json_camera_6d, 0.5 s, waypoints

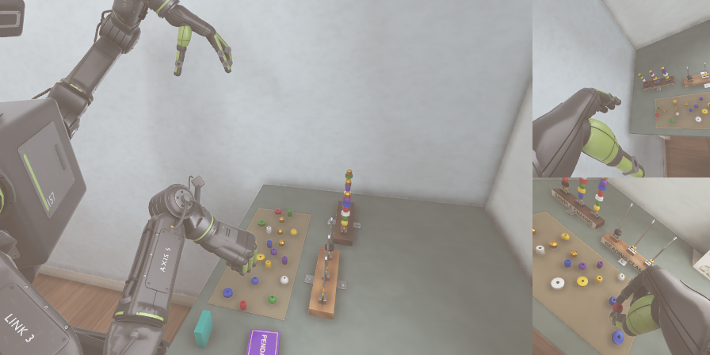R -56 194 678, 4 79 61, 100 0 -7, 5, tips 15 32 124, 15 61 125, 7 44 70, -10 41 61, -21 40 56. L -150 -256 723, 3 88 47, -97 14 -20, 96, tips 15 12 123, 21 -106 124, 4 -106 125, -13 -107 122, -28 -104 102. Base. Camera 544, -4 -88 -47
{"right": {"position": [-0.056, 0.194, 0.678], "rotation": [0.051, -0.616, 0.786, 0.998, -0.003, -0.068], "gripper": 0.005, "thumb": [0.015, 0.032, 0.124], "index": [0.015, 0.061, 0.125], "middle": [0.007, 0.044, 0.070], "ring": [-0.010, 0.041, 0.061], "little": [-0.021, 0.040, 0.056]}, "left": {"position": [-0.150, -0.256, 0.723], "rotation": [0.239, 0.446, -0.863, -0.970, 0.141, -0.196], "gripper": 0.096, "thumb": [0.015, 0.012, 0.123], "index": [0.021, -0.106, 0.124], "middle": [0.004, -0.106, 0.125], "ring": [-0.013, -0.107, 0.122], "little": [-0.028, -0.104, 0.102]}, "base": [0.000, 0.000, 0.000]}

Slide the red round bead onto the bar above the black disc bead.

{"right": {"position": [0.088, 0.078, 0.666], "rotation": [-0.316, -0.582, 0.749, 0.949, -0.176, 0.263], "gripper": 0.000, "thumb": [0.015, 0.036, 0.124], "index": [0.016, 0.057, 0.124], "middle": [0.007, 0.044, 0.069], "ring": [-0.010, 0.041, 0.061], "little": [-0.021, 0.039, 0.056]}, "left": {"position": [-0.149, -0.256, 0.723], "rotation": [0.239, 0.445, -0.863, -0.970, 0.140, -0.196], "gripper": 0.096, "thumb": [0.015, 0.012, 0.123], "index": [0.021, -0.106, 0.124], "middle": [0.004, -0.106, 0.125], "ring": [-0.013, -0.107, 0.122], "little": [-0.028, -0.104, 0.102]}, "base": [0.000, 0.000, 0.000]}
